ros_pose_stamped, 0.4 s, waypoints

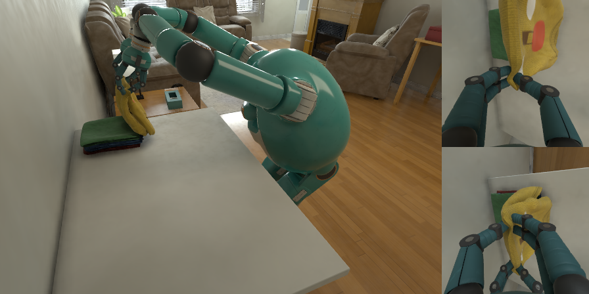R 615 -108 219, 41 10 -91, -89 -17 -42, 1, tips 0 -19 144, 12 0 145, -12 0 146. L 593 14 219, 42 5 -91, -89 -16 -42, 1, tips 0 4 144, 12 -13 147, -12 -14 146. Base. Camera 426 900 555, -14 -82 -56, -99 17 0
right_pose: {position: {x: 0.6147, y: -0.1081, z: 0.2186}, orientation: {x: -0.755, y: 0.620, z: -0.130, w: 0.172}}
right_gripper: {position: 0.0015}
right_thumb: {thumb_x: 0.0000, thumb_y: -0.0185, thumb_z: 0.1440}
right_index: {index_x: 0.0115, index_y: 0.0002, index_z: 0.1453}
right_middle: {middle_x: -0.0115, middle_y: -0.0001, middle_z: 0.1461}
left_pose: {position: {x: 0.5930, y: 0.0136, z: 0.2188}, orientation: {x: -0.747, y: 0.628, z: -0.147, w: 0.159}}
left_gripper: {position: 0.0006}
left_thumb: {thumb_x: 0.0000, thumb_y: 0.0041, thumb_z: 0.1444}
left_index: {index_x: 0.0115, index_y: -0.0135, index_z: 0.1465}
left_middle: {middle_x: -0.0115, middle_y: -0.0137, middle_z: 0.1463}
base: {forward: 0.0000, left: 0.0000, turn_left: 0.000}

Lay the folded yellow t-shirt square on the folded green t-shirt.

right_pose: {position: {x: 0.7250, y: -0.0842, z: 0.1394}, orientation: {x: -0.749, y: 0.613, z: -0.154, w: 0.198}}
right_gripper: {position: 0.0000}
right_thumb: {thumb_x: 0.0000, thumb_y: 0.0000, thumb_z: 0.1360}
right_index: {index_x: 0.0115, index_y: -0.0132, index_z: 0.1381}
right_middle: {middle_x: -0.0115, middle_y: -0.0157, middle_z: 0.1377}
left_pose: {position: {x: 0.7032, y: 0.0389, z: 0.1393}, orientation: {x: -0.738, y: 0.625, z: -0.170, w: 0.188}}
left_gripper: {position: 0.0000}
left_thumb: {thumb_x: 0.0000, thumb_y: -0.0155, thumb_z: 0.1327}
left_index: {index_x: 0.0115, index_y: 0.0036, index_z: 0.1392}
left_middle: {middle_x: -0.0115, middle_y: 0.0028, middle_z: 0.1393}
base: {forward: -0.0001, left: 0.0002, turn_left: 0.000}
